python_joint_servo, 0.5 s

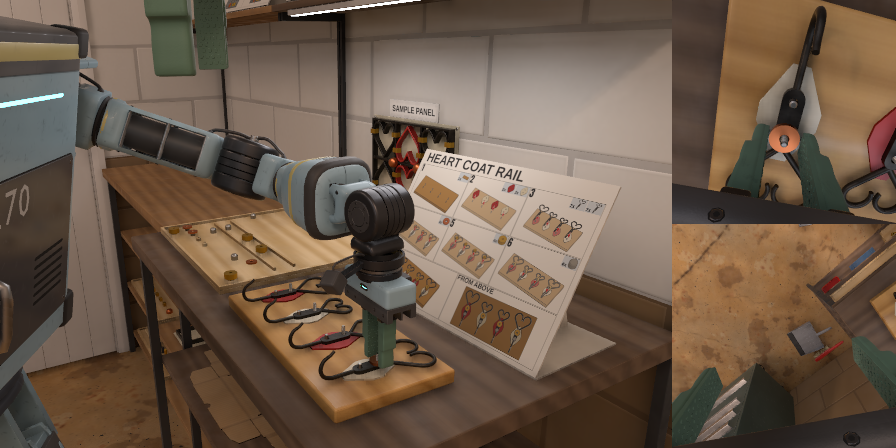R joints 147 57 -101 98 -60 113 -135, 380 -336 458, 0 0 -100, 0 100 0, 110. L joints 80 5 -77 61 66 -89 81, 533 18 45, 0 0 -100, -45 89 0, 26. Torso joints 503. Base. Camera 453 -714 457, 3 96 -29, 100 -4 -2
right.servo_j([2.566, 0.988, -1.759, 1.710, -1.053, 1.976, -2.353])
right.gripper.move(0.110)
left.servo_j([1.399, 0.086, -1.350, 1.070, 1.159, -1.551, 1.413])
left.gripper.move(0.026)
torso.move(0.503)
base.move(0.000, 0.000, 0.000)

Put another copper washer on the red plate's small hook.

right.servo_j([2.566, 0.987, -1.759, 1.711, -1.052, 1.976, -2.352])
left.servo_j([1.408, 0.133, -1.334, 1.149, 1.171, -1.587, 1.436])
left.gripper.move(0.034)
